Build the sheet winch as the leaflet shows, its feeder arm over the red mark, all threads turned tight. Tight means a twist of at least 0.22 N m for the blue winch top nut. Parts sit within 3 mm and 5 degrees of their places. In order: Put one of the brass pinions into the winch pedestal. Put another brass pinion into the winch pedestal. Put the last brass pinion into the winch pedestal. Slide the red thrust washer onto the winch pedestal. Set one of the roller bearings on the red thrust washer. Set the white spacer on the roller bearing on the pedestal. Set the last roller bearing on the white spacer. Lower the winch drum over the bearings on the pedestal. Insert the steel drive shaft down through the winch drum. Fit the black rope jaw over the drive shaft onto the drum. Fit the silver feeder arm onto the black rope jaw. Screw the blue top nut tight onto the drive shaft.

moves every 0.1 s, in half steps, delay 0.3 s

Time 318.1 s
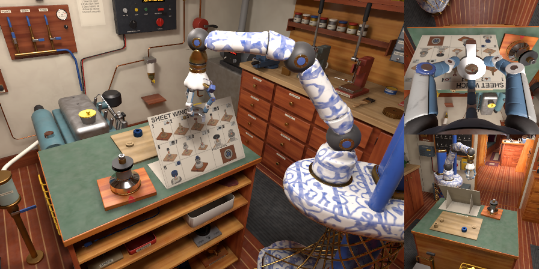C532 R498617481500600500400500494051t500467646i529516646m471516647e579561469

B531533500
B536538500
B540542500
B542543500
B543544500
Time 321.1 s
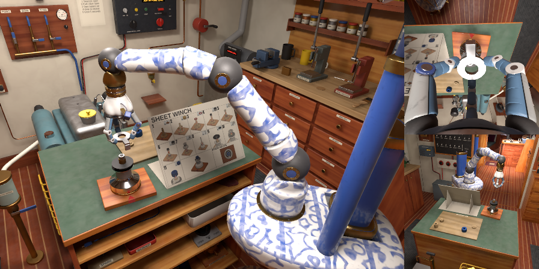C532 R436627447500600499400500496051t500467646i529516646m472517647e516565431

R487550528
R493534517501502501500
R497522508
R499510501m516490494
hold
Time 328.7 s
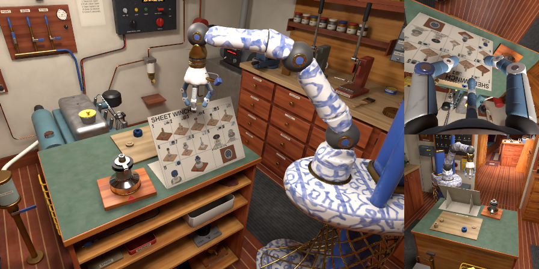C532 R498613483499600500408499460055t500464646i531518647m469518647e578562472

B495484508
B493476512
B491469516
B490463521
B490455527
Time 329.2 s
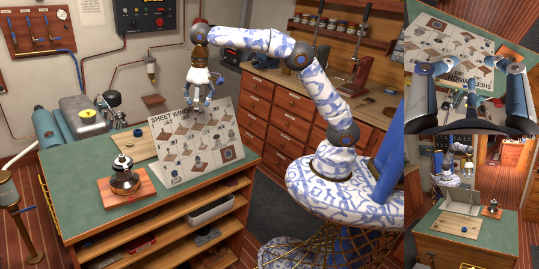C532 R500613485500600500409500459055t500464646i531518647m469518647e580562475

B489447533
B487444533
B483448525
B481451521
B484452523
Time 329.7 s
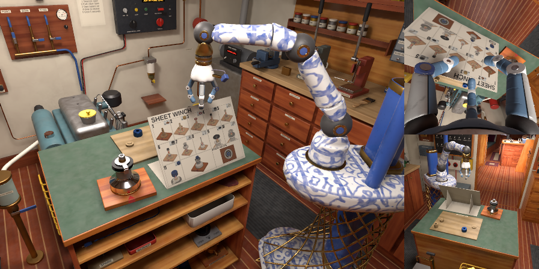C532 R505612491499600500413500451055t500464646i531518647m469518647e591558488

R499508514 B487454525
B488456526
B489460523
B489463521
B490467518
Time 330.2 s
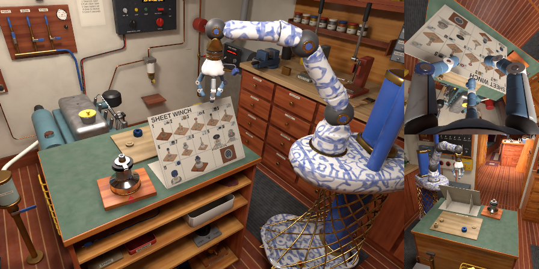C532 R513613506500600500417500444055t500464646i531518647m469518647e597559513

B492473515
B494479511
B496487507
B498494503
R503502503 B501494504
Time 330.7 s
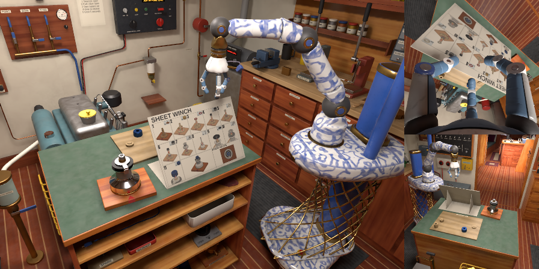C532 R517613514500600500421500439055t500464646i531518647m469518647e601559527

B503485509
B506472516
B508460523
B511451529
B512443535
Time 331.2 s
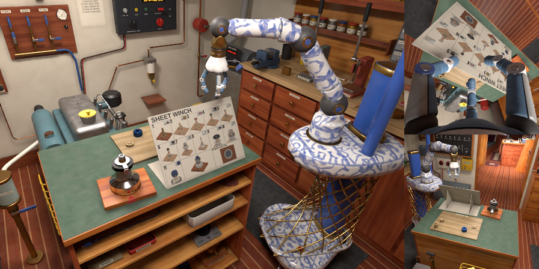C532 R517613516500600500423500436055t500464646i531518647m469518647e600559531

B510437540
B510433542
B512434541
B516436539
B517440535
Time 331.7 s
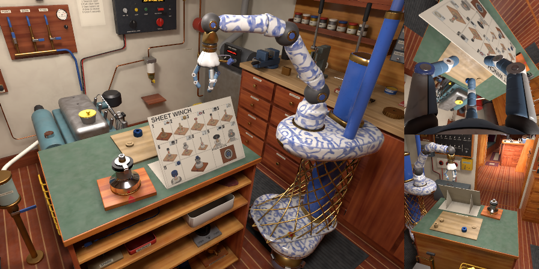C532 R509612529500600499431499428055t500464646i531518647m469518647e589560547

B515445531
B512453527
B509463522
B506474515
B503487507
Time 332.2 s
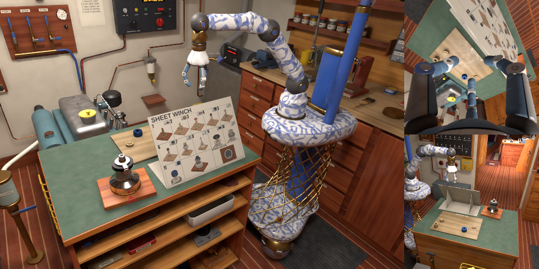C532 R499613535500600500440500420055t500464646i531518647m469518647e574562565

B501493502
B501490502
B502480504
B503470506
B504460507
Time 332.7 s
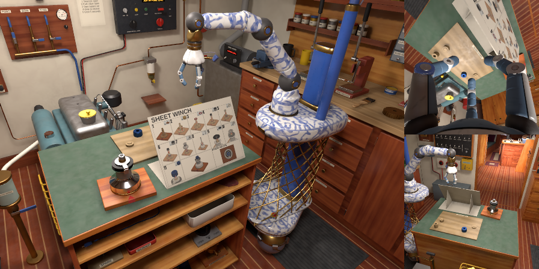C532 R494613538500600500444500417055t500464646i531518647m469518647e567562572

B505452509
B506446510
B507441511
B507439512
R500502500 B507438512
